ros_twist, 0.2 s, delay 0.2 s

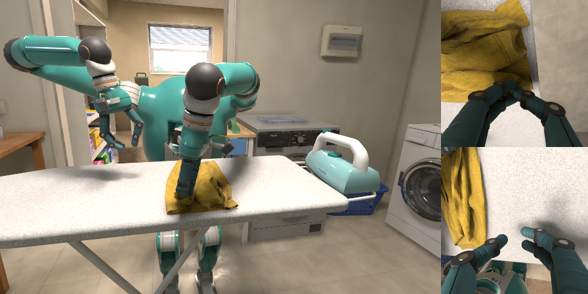R 428 -196 986, 1 23 -97, -6 -97 -23, 20, tips 0 -19 145, 12 18 146, -12 18 146. L 615 -57 925, -13 -17 -98, 96 -27 -8, 0, tips 0 6 145, 12 -5 148, -12 -2 146. Camera 1114 -94 1165, -94 22 -28, 22 98 2

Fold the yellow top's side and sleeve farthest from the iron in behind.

right_twist: {linear: {x: 0.000, y: 0.000, z: 0.000}, angular: {x: 0.00, y: 0.00, z: 0.00}}
right_gripper: {position: 0.020}
right_thumb: {thumb_x: 0.000, thumb_y: 0.000, thumb_z: 0.000}
right_index: {index_x: 0.000, index_y: 0.000, index_z: 0.000}
right_middle: {middle_x: 0.000, middle_y: 0.000, middle_z: 0.000}
left_twist: {linear: {x: 0.004, y: -0.001, z: -0.023}, angular: {x: 0.00, y: -0.05, z: 0.03}}
left_gripper: {position: 0.000}
left_thumb: {thumb_x: 0.000, thumb_y: 0.000, thumb_z: 0.000}
left_index: {index_x: 0.000, index_y: 0.000, index_z: 0.000}
left_middle: {middle_x: 0.000, middle_y: 0.000, middle_z: 0.000}
